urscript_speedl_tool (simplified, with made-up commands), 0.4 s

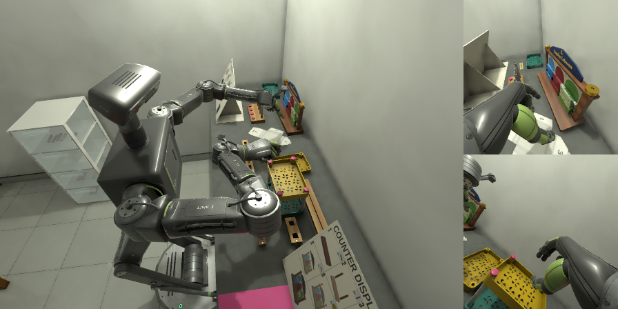R 98 645 646, 52 83 19, 78 -55 29, 39, tips 15 20 124, 23 74 125, 7 74 125, -10 40 66, -21 39 59. L 209 751 1105, 51 86 7, 13 0 -99, 52, tips 15 -1 124, 15 -93 125, 6 -44 74, -10 -40 66, -21 -39 59. Base. Camera 925, -6 69 72, 100 8 0

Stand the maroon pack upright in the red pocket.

right: speedl(in_tool([0.001, 0.000, 0.001, 0.00, 0.00, 0.00]), a=5)
right: rq_move(150)
right: set_thumb([0.000, 0.000, 0.000])
right: set_index([0.000, 0.000, 0.000])
right: set_middle([0.000, 0.000, 0.000])
right: set_ring([0.000, 0.000, 0.000])
right: set_little([0.000, 0.000, 0.000])
left: speedl(in_tool([0.001, -0.001, -0.001, 0.00, 0.00, 0.00]), a=5)
left: rq_move(116)
left: set_thumb([0.000, 0.000, 0.000])
left: set_index([0.000, 0.000, 0.000])
left: set_middle([0.000, 0.000, 0.000])
left: set_ring([0.000, 0.000, 0.000])
left: set_little([0.000, 0.000, 0.000])
set_base([-0.190, -0.200, 0.004])
